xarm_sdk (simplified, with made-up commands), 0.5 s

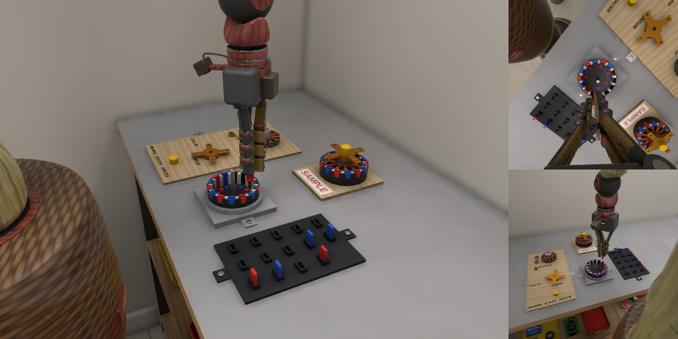R 427 161 100, 1 -2 -100, 49 87 -2, 4. Camera 335 -479 471, 13 85 -51, 99 -16 -1
arm.set_servo_cartesian([427.5, 161.1, 100.1, -179.0, 0.9, 150.7])
arm.set_gripper_position(25)

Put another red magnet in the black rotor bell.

arm.set_servo_cartesian([406.2, 234.1, 83.4, -179.0, -0.2, 169.9])
arm.set_gripper_position(0)
